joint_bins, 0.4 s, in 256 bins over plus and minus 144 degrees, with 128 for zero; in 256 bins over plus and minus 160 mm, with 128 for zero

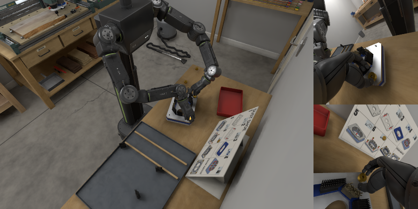R joints 44 25 -74 85 12 -76 87, 544 -106 905, 1 0 -100, 93 -36 0, 29, tips 12 18 104, 20 59 105, 5 61 105, -9 33 55, -18 33 50. L joints 63 23 -91 60 115 -70 -102, 482 75 920, -1 -3 -100, 59 81 -3, 28, tips 12 -19 104, 19 -59 105, 5 -60 102, -8 -34 56, -18 -33 50. Torso joints 885. Base. Camera 823 -736 1873, -41 48 -78, 80 59 -5

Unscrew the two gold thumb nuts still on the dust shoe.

128 129 128 129 129 130 126 61 128 131 129 128 127 128 128 125 129 128 128 128 128 128 128 128 129 128 130 128 130 131 55 128 126 128 128 133 128 128 128 128 128 128 128 128 128 128 128 128 128 128
